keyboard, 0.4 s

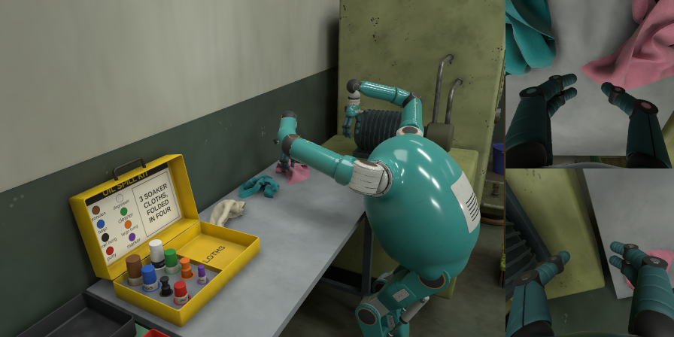R 469 596 1923, 0 100 0, -73 0 -68, 59, tips 0 -38 146, 12 38 147, -12 37 147. L 138 703 1790, -1 100 0, 57 0 82, 36, tips 0 26 145, 12 -27 146, -12 -27 146. Base. Camera 1643, -2 37 93, 100 6 0

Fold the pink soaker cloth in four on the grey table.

L> d2 f9 w3 z3 index 0 2 0 middle 0 2 0
